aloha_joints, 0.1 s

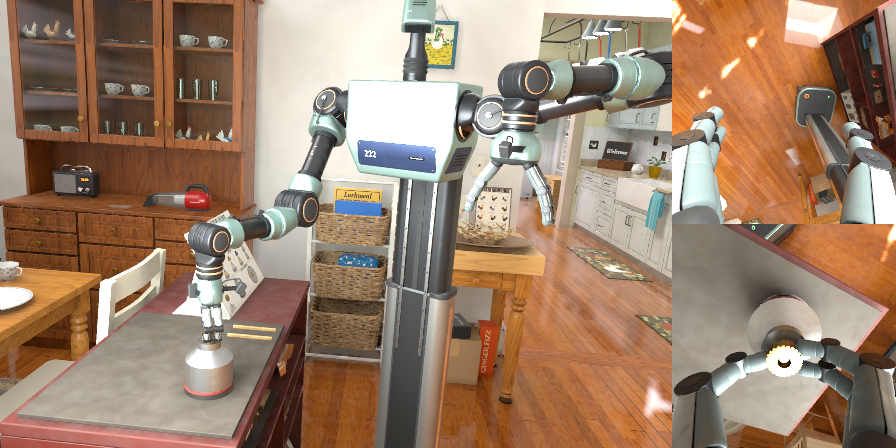R joints 29 -4 62 -3 -90 -56, 568 -205 138, 0 0 -100, 53 85 0, 25, tips 0 -23 129, 12 20 130, -12 19 130. L joints 6 106 130 -74 85 -52, 359 374 500, 0 0 -100, 0 -100 0, 126, tips 0 75 145, 12 -74 147, -12 -74 147. Torso joints 938. Base. Camera 1339 659 667, -81 -55 -21, -58 82 5
[0.103, 1.845, 2.269, -1.293, 1.475, -0.900, 1.00, 0.000, 0.075, 0.145, 0.012, -0.074, 0.147, -0.012, -0.074, 0.147, 0.500, -0.063, 1.076, -0.052, -1.575, -0.981, 0.20, 0.000, -0.023, 0.129, 0.012, 0.020, 0.130, -0.012, 0.019, 0.130, 0.938, 0.000, 0.000, 0.000]

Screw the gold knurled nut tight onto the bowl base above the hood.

[0.108, 1.835, 2.269, -1.298, 1.485, -0.899, 1.00, 0.000, 0.075, 0.145, 0.012, -0.074, 0.147, -0.012, -0.074, 0.147, 0.497, -0.065, 1.080, -0.055, -1.577, -0.509, 0.08, 0.000, -0.015, 0.125, 0.012, 0.014, 0.128, -0.012, 0.012, 0.128, 0.938, 0.000, 0.000, 0.000]
